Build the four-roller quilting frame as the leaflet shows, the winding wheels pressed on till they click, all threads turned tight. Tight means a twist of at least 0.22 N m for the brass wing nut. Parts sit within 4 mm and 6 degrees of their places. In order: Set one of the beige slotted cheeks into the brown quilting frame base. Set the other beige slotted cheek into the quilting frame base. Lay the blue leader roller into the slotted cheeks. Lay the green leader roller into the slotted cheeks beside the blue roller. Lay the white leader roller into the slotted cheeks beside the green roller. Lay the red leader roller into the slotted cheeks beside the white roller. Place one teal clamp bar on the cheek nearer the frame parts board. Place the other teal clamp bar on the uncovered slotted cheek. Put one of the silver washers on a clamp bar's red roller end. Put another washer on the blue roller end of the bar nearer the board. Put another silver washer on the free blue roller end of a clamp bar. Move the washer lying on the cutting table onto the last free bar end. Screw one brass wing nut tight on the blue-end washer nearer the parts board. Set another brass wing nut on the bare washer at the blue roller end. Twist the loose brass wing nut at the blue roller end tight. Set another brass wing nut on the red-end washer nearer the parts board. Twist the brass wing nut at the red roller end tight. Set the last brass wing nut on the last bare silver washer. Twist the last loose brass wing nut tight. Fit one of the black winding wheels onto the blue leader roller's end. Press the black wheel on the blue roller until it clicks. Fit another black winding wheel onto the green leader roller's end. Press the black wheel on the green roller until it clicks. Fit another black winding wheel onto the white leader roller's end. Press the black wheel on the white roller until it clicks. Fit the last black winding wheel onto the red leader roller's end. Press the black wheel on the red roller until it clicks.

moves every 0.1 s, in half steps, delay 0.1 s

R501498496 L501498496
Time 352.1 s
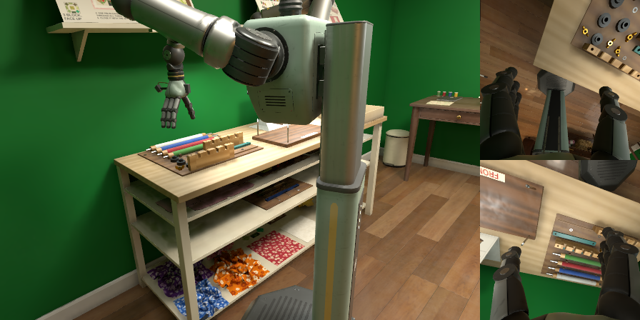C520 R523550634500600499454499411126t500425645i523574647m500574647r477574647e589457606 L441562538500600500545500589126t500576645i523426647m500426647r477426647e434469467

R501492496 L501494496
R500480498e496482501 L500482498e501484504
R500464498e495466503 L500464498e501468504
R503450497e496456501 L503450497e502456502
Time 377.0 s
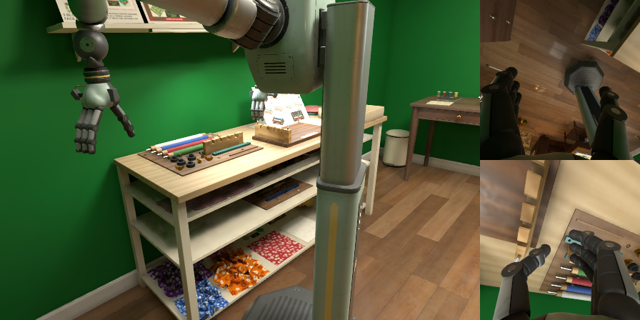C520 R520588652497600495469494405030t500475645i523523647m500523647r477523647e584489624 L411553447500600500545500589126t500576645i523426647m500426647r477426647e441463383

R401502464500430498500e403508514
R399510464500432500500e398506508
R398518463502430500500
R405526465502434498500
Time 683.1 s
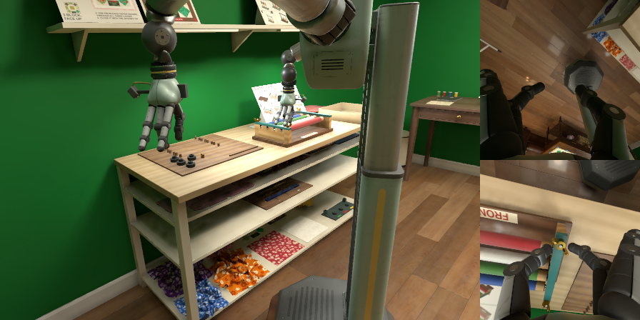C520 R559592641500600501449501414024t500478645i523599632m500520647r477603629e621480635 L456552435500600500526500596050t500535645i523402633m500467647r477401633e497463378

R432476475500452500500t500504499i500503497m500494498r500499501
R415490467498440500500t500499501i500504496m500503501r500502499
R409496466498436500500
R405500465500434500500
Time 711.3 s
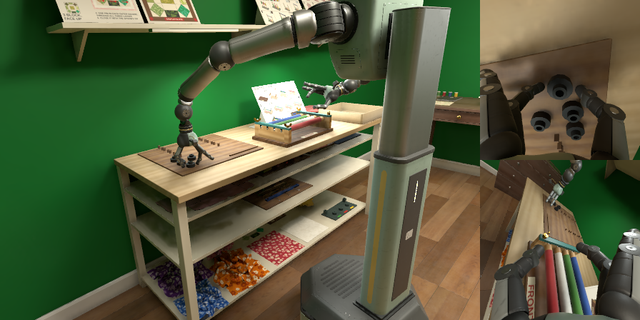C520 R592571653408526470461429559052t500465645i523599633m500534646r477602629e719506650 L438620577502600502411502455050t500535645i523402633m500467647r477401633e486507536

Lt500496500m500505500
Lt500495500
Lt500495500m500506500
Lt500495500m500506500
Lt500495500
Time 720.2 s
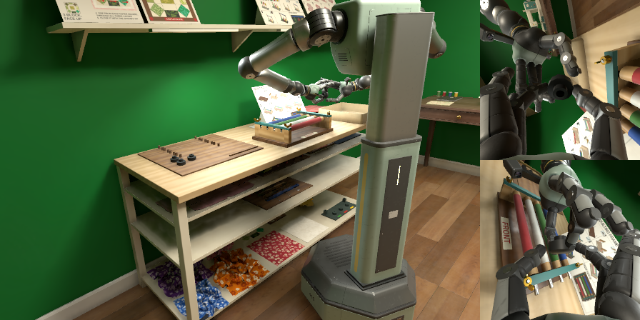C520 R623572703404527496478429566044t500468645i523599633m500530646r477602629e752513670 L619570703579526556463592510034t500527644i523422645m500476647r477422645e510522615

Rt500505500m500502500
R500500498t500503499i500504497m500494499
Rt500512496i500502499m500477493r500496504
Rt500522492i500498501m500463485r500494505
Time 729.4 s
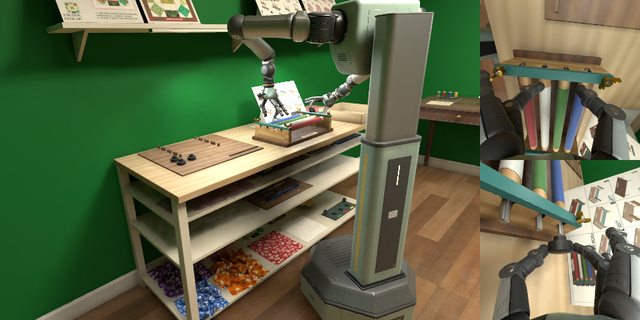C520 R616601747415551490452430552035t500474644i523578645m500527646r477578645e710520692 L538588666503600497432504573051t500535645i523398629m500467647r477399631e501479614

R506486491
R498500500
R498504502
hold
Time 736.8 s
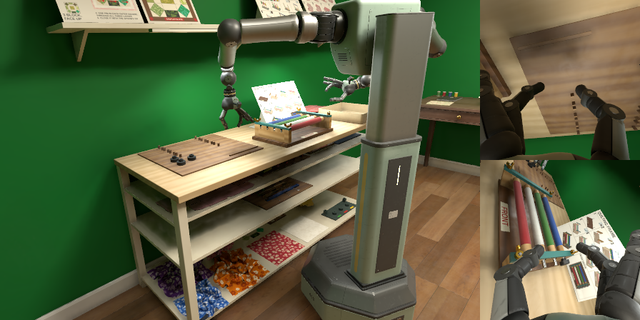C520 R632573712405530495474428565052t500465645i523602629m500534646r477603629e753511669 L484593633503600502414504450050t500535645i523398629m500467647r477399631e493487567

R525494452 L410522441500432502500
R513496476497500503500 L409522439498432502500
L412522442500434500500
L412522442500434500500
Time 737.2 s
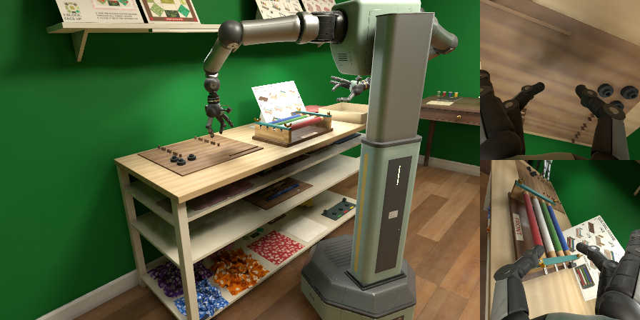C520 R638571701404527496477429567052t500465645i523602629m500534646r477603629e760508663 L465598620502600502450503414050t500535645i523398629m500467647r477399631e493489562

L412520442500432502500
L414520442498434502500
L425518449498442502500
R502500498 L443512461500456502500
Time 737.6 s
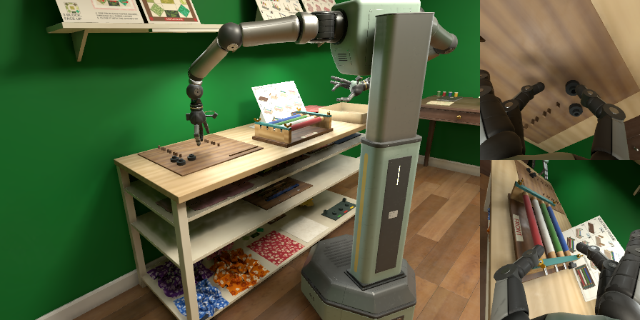C520 R638571701404526495478429567052t500465645i523602629m500534646r477603629e760508663 L445603607501600502498502400050t500535645i523398629m500467647r477399631e493491566

L465508474500472502500
L485506486500486502500
L497508495
hold
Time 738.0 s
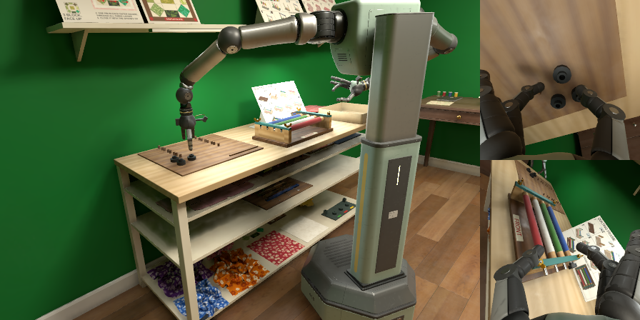C520 R637571701404526495477429567052t500465645i523602629m500534646r477603629e760508663 L436606601500600502522502402050t500535645i523398629m500467647r477399631e493493570

hold
hold
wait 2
R504500499
hold
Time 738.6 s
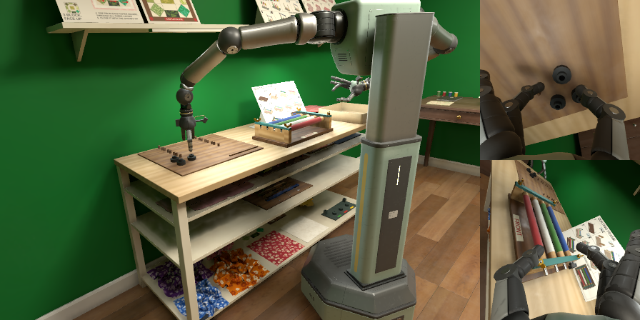C520 R638571701404526495477429567052t500465645i523602629m500534646r477603629e760508663 L436607601500600502522502402050t500535645i523398629m500467647r477399631e493494571

hold
hold
L503504497500508500500
L505512497500516500500
L505522495502522500500
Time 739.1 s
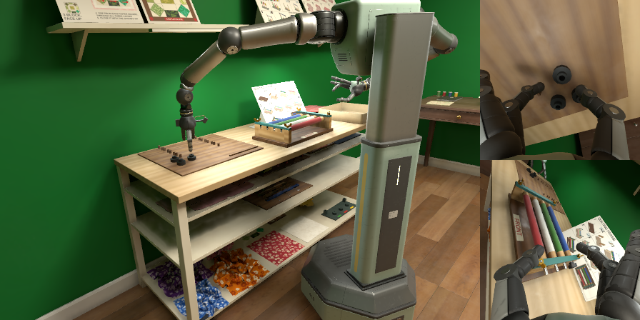C520 R638571701404526495477429567052t500465645i523602629m500534646r477603629e760508663 L436608601500600502520502402050t500535645i523398629m500467647r477399631e493494571

L505530495502522500500
L505534495500516500500
L504532499500508500500
L502524498
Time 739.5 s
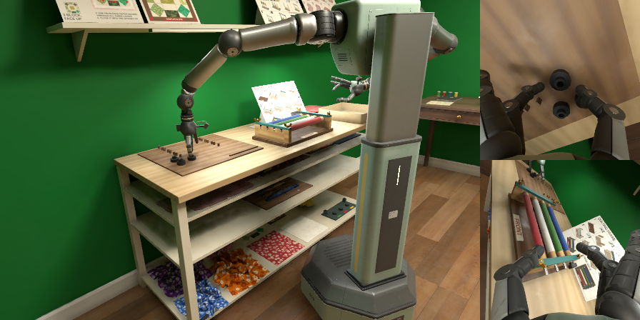C520 R638571701404526495477429567052t500465645i523602629m500534646r477603629e760508663 L437614601500600502505502400050t500535645i523398629m500467647r477399631e493497573

L502514498
L502506498
hold
hold
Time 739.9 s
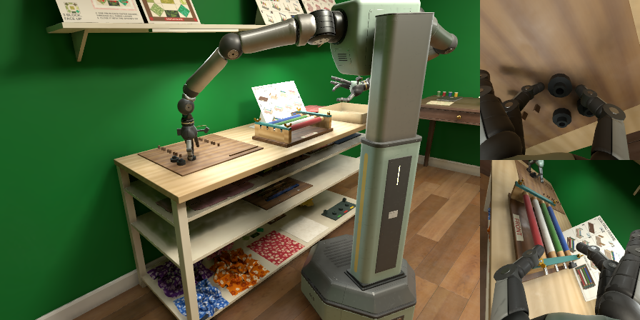C520 R638571701404526495477429567052t500465645i523602629m500534646r477603629e760508663 L437618601500600502504502400050t500535645i523398629m500467647r477399631e493499575

hold
L502498498
L502504498
L502508498
L502508500
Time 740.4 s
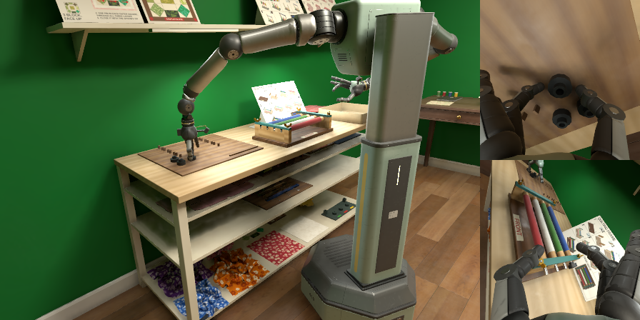C520 R638571701404526495477429567052t500465645i523602629m500534646r477603629e760508663 L437619601500600502504502400050t500535645i523398629m500467647r477399631e493499575

L502508500
L502508498
L502498498
hold
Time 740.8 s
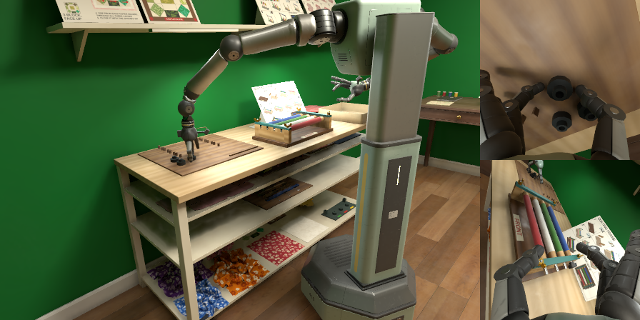C520 R638571701404526495478429567052t500465645i523602629m500534646r477603629e760508663 L437620601500600502504502400050t500535645i523398629m500467647r477399631e493501577

hold
hold
hold
hold
L500498500t500498500m500503499r500498498
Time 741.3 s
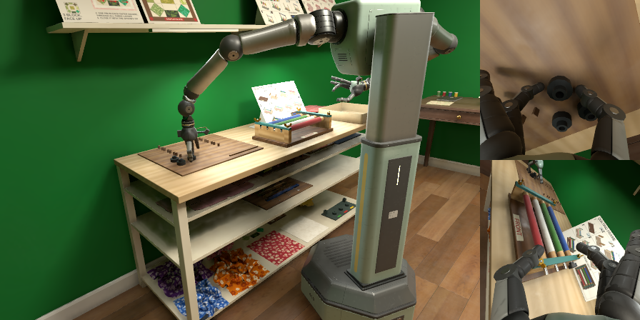C520 R638571701404526495477429567052t500465645i523602629m500534646r477603629e760508663 L437620601500600502504502400050t500534645i523398629m500467647r477399631e493500576

Lt500495500m500506500
hold
Lt500495500m500505500
Lt500495500m500505500
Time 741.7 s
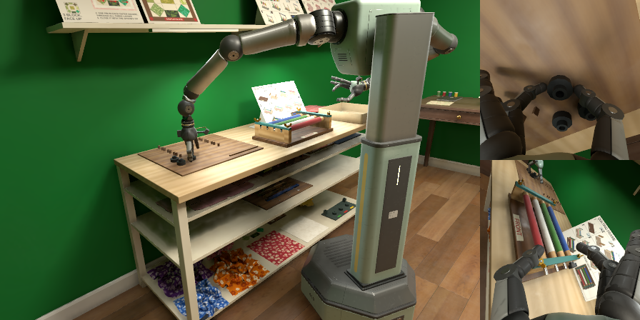C520 R638571701404526495477429567052t500465645i523602629m500534646r477603629e760508663 L437620601500600502504502400042t500532645i523398629m500472647r477400632e493501576

Lt500495500m500504500
Lt500495500
L502498498t500496499i500501501m500507498r500498498
L502494498t500491497i500505505m500515495r500501501
L502486500t500488496i500506505m500521492r500505504
L506464501i500506505m500519493r500507505
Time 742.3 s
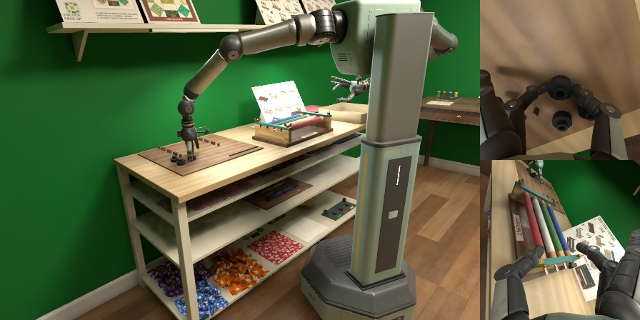C520 R638571701404526495477429567052t500465645i523602629m500534646r477603629e760508663 L437620601500600502504502400035t500528645i523398630m500475646r477401632e493500576

L513444505500502500500t500487497i500506505m500520494r500507505
L532434513500506500500i500506505r500507505
L556434527500512500500i500507505r500507504
L579444542500516500500r500507504
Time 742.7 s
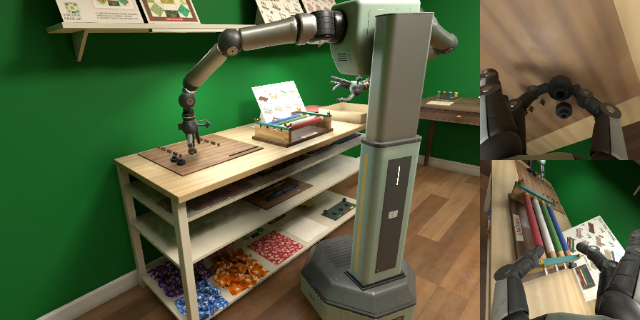C520 R638571701404526495477429567052t500465645i523602629m500534646r477603629e760508663 L440610602500600502502502400034t500527645i523405636m500476646r477408638e493494569

L595454552498518500500
L603460555498520500500t500488497i500504502m500518494r500506503
L604462556500522498500t500489497i500505503r500506503
L606462556500522498500i500505503m500517495
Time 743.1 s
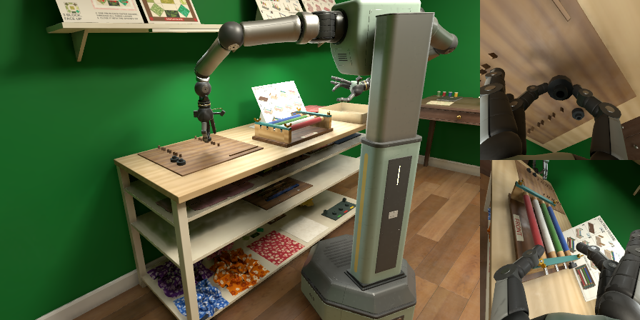C520 R638571701404526495478429567052t500465645i523602629m500534646r477603629e760508663 L459600613500600502489502401034t500527645i523412640m500476646r477416642e494490559

L606462556500520500500t500490497i500505503r500504502
L606460556500520500500m500516495r500503501
L606460556498520498500
L604462556498520498500
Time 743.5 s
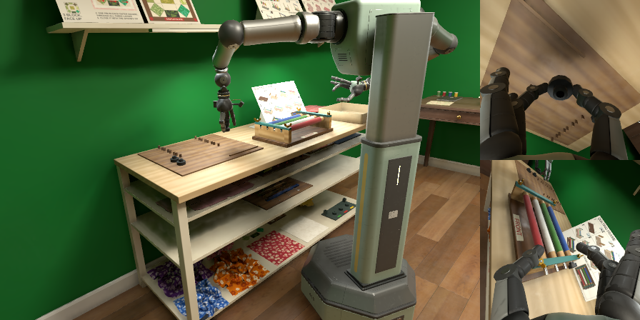C520 R638571701404526495477429567052t500465645i523602629m500534646r477603629e760508663 L481591625499600502473502404034t500527645i523417643m500476646r477421645e494489559

Re500502500 L606462556500522498500e492488556
L604462556500522498500
L603460555500520500500
L607464554500520500500
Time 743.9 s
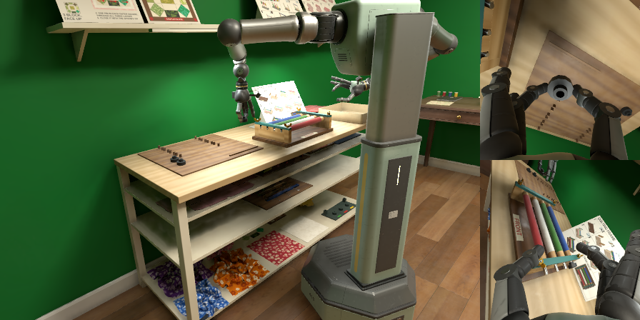C520 R638571702404526495478429567052t500465645i523602629m500534646r477603629e760508662 L504583638500600502458502409034t500527645i523418644m500476646r477423645e492486570

L606464556503522497500
L605470554508520492500
L607474554515520487500e508490555
L603482551525520481500e505494526
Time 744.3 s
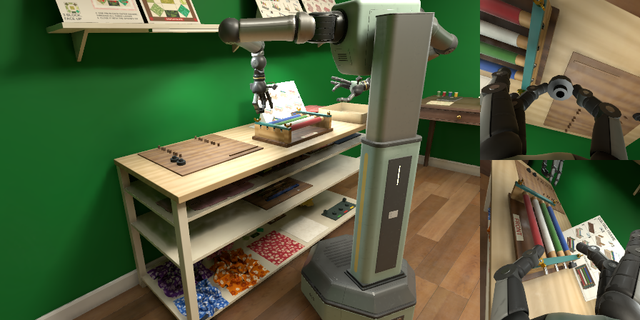C520 R638571702404526495478429567052t500465645i523602629m500534646r477603629e760508662 L527576651502600504444505417034t500527645i523418644m500476646r477422645e493484586

L603488553534520477500
L605492554537520473500
L605494554537518471500
L604494556539518470500
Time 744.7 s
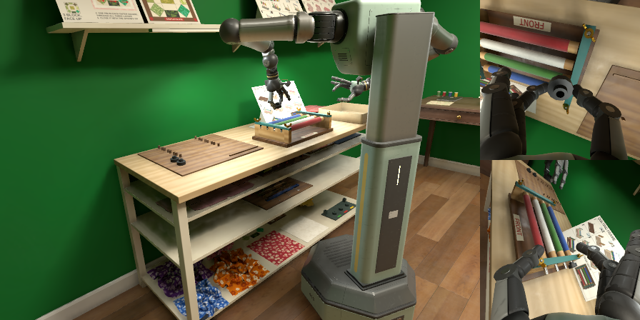C520 R638571701404526495478429567052t500465645i523602629m500534646r477603629e760508662 L550573663519595523435530430034t500527645i523418644m500476646r477422645e493485590

L604494556539520470500
L603492555537520471500e505528522
L602492557537518471500
L602494559539518472500
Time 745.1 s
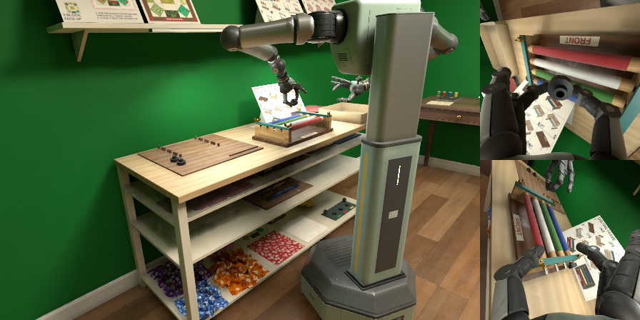C520 R638571701404526495478429567052t500465645i523602629m500534646r477603629e760508662 L574572676543580542436560452034t500527645i523418644m500476646r477422645e494492593

L600496557539518472500
L602496557539518472500
R498496498 L602496557539518472500e536566561
R487490503 L596496556539516474500e542564562
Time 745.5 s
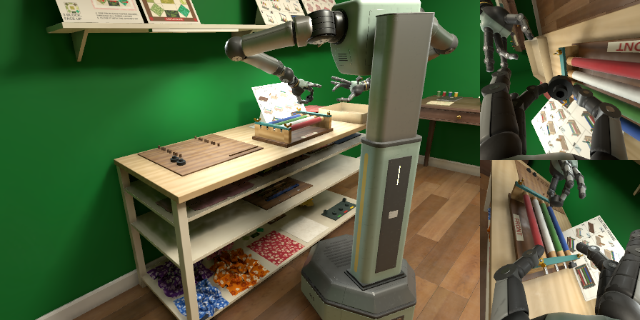C520 R638571702404526495478429567052t500465645i523602629m500534646r477603629e760508662 L597570689564556553446582480034t500527645i523418644m500476646r477422645e498503603

R476482509 L591496553536514475500e548566560
R471478512 L565498539527510481500
R471478510 L544500524519508488500
R481488504 L520504511510504494500
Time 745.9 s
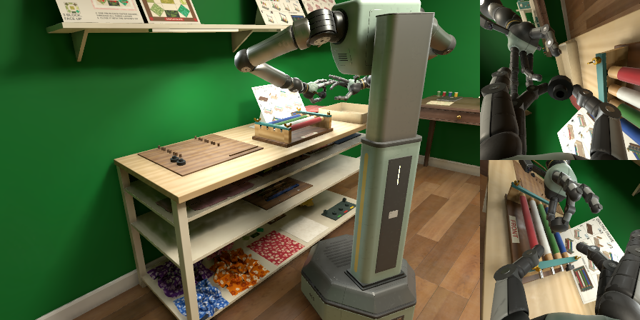C520 R634568704404526495478429567052t500465645i523602629m500534646r477603629e758509664 L617569700578531555460591505034t500527645i523418644m500476646r477422645e507516615

R494500499 L503506503
R498504498 L496506499
hold
hold
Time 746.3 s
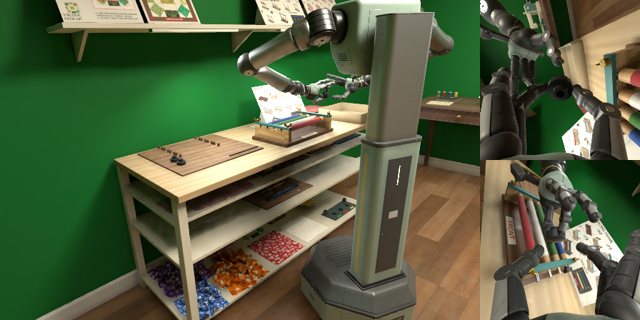C520 R632568704404526495477429567052t500465645i523602629m500534646r477603629e757510666 L619570702580526555463592510034t500527645i523418644m500476646r477422645e510519617

hold
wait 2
R497498495 L497498495
hold
hold
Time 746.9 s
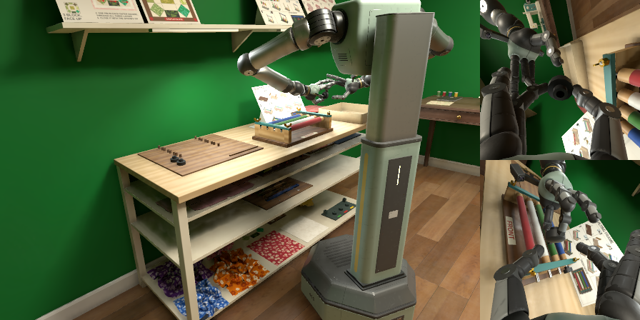C520 R631568704404526495478429567052t500465645i523602629m500534646r477603629e757510666 L619570702579527555462592510034t500527645i523418644m500476646r477422645e509519617

hold
R495500497
R489502495
R479506491500502498500
R474510490
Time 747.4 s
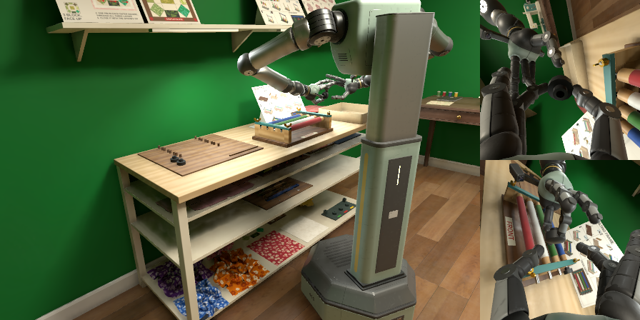C520 R630568704404526495478429567052t500465645i523602629m500534646r477603629e756510666 L619570702579527555462592510034t500527645i523418644m500476646r477422645e509519617

R470512489500502498500
R472512490
R477510491500502500500
R485506493500502500500
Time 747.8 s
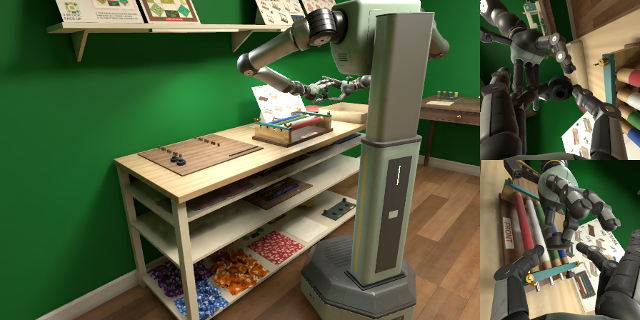C520 R624571702404527497477429567052t500465645i523602629m500534646r477603629e753514668 L619570702579527555462592510034t500527645i523418644m500476646r477422645e509519617

hold
R497498495
hold
hold
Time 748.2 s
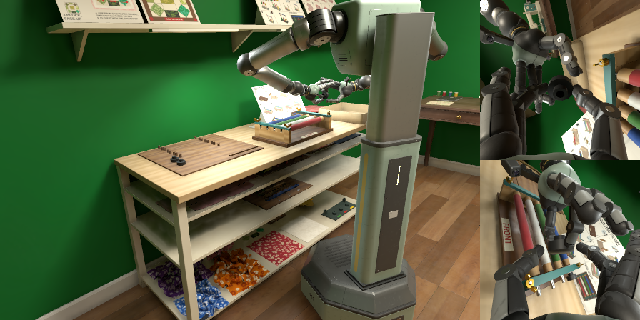C520 R622572702404527497478429567052t500465645i523602629m500534646r477603629e752515668 L619570702579527555462592510034t500527645i523418644m500476646r477422645e509519617

Rt500501500m500499500
Rt500505500m500495500
R500498498t500508500m500492500
Rt500501500m500499500
Rt500508498i500498502m500488497r500498502
Rt500518495i500494505m500474491r500495504
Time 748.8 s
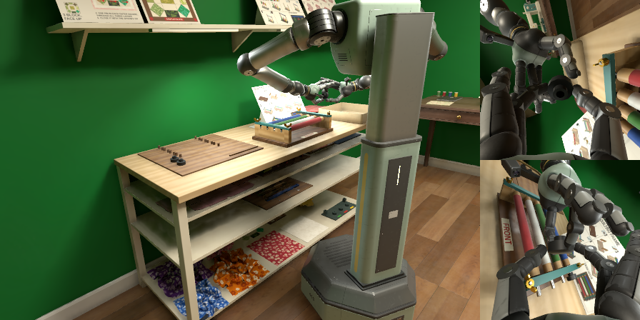C520 R622572702404527497478429567042t500469645i523602629m500529646r477603629e752515668 L619570702579527555462592510034t500527645i523418644m500476646r477422645e509519617

Rt500528490m500460482r500494505
R500500498t500528489i500494505m500460481r500494505
Ri500494505r500494505
Rt500526490i500494505m500462483r500494505
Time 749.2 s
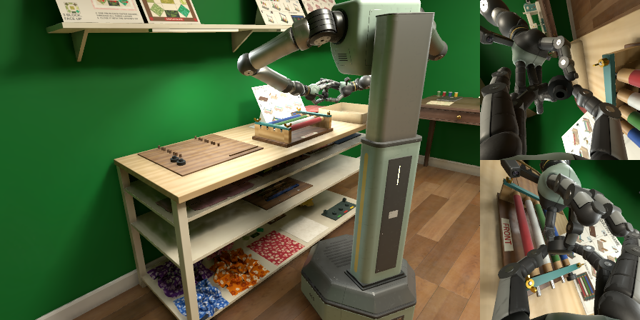C520 R622572702404527497478429567034t500473644i523597634m500525645r477597633e752515668 L619570702579527555462592510034t500527645i523418644m500476646r477422645e509519617

Rt500524491i500493505m500464484r500493505
Rr500493504
Rt500522492m500466485r500494504 Lt500492498m500513496
Ri500497502m500466486r500493504 Lt500497499m500504499
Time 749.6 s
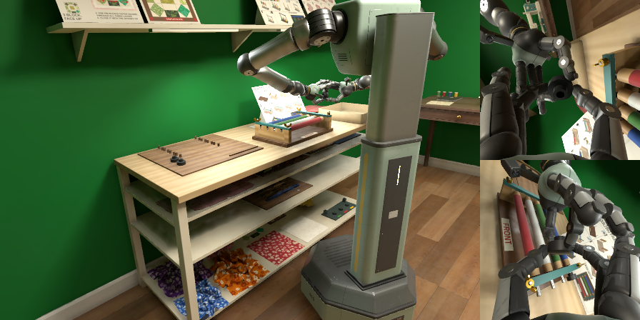C520 R622572702404527497478429567034t500474644i523590640m500525645r477590639e752515668 L619570702579527555462592510034t500528645i523418644m500476646r477422645e509519617

Ri500497502m500467486r500493504 Lt500501500m500499500
Rr500496502
Rt500521493i500499500r500497502 Lt500501500m500499500
Rr500497501 Lm500499500
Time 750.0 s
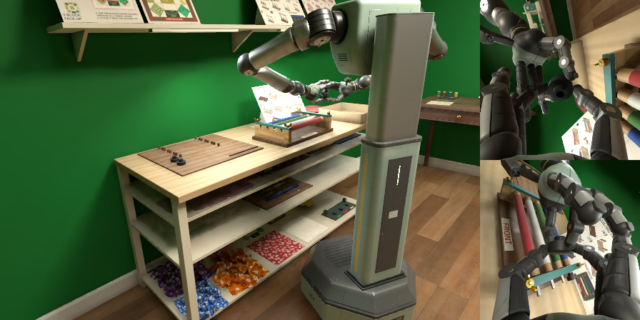C520 R622572702404527497478429567034t500474644i523587641m500526645r477582643e752515668 L619570702579527555462592510037t500529645i523418644m500474647r477422645e509519617

Lt500503500m500497500
Ri500497502r500499500 L498498498t500507500i500493496m500493500r500492496
Ri500495503m500467487r500498501 L497498495t500507500i500489493r500486492
L490496492t500504500i500485490r500486492
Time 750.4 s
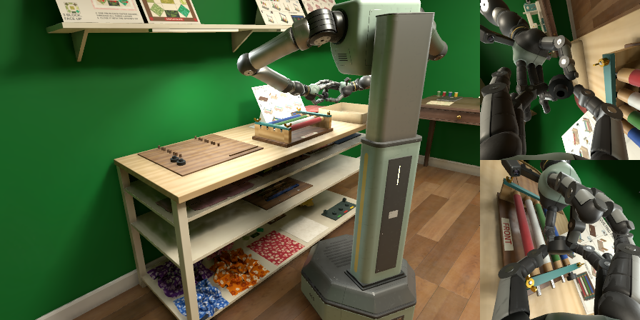C520 R622572702404527497478429567035t500473644i523586641m500525645r477579644e752515668 L619570702579526555462592510042t500532645i523417643m500472647r477421644e509519617

R500498500i500498501m500468487 L481494486t500501500i500487490r500487492
R505500515500498498500 L462492475501504506500t500499500i500490492r500490493
R513506536503498495500 L440492466501510515500i500493494r500492494
R523514564506496491500t500520493i500499500m500469487 L418498462500522527500r500493495e461428471
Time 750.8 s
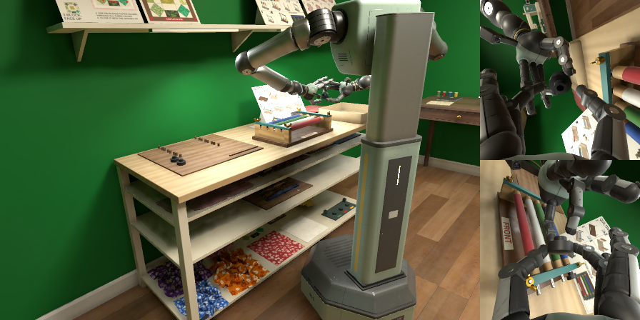C520 R623572703404528497477430567035t500473644i523582644m500525646r477578645e752515669 L614569699579528554461591510051t500535645i523402633m500467647r477405635e506516613

R532522589506494489500 L404506461497532540500
R537526602507492487500m500470488e460492542 L394510460497536551500r500497497
R535532602507492485500i500498501e450490549 L390514460496540554500
R519540582510492484500i500497501 L386514459498542557500
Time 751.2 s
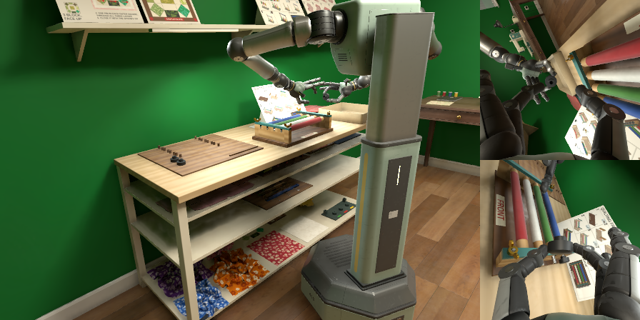C520 R629577721407535494469428563035t500473644i523581644m500525646r477578645e747514675 L595571690578550538441578520050t500535645i523398630m500467647r477398630e499500607

R499554551510494484500 L391514458496542556500r500496497
R482564527507494485500 L387514455495542558500r500496496
R472568508507494487500 L389518455497542559500e512436527
R474552498506496489500 L395524456497542559500r500499499e517442534
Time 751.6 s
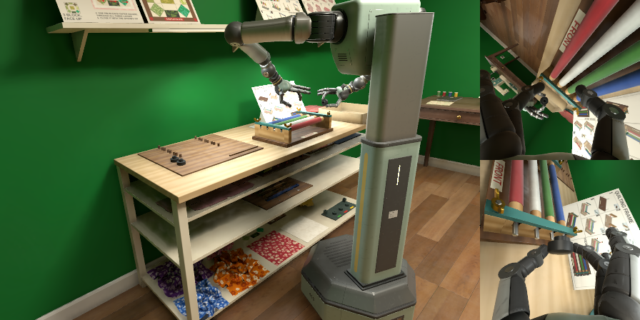C520 R630589735411546491458429556035t500473644i523578645m500525646r477578645e735515683 L570575681559579515423549540050t500535645i523398629m500467647r477399630e498485607

R482534498506498493500 L394528458497542559500e520454537
R492520500503498497500 L401534458496540556500e514484530
R496510501500500498500 L411536460497536553500
L433532469497528540500
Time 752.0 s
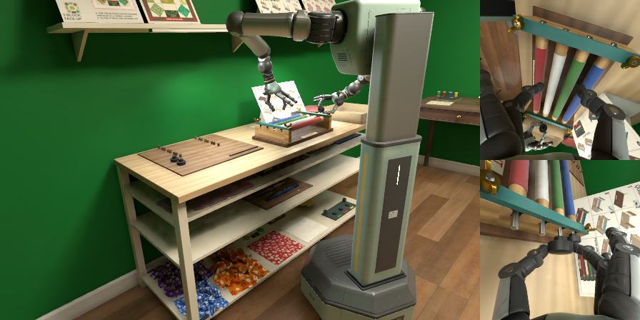C520 R626598735414550490453429552035t500473644i523578645m500525646r477578645e727518686 L547581672525597502424518563050t500535645i523398629m500467647r477397629e500476611

L455522480498520528500e508506520
L478514489499510516500e507516516
R500500498 L493510494e501516506
L500506498
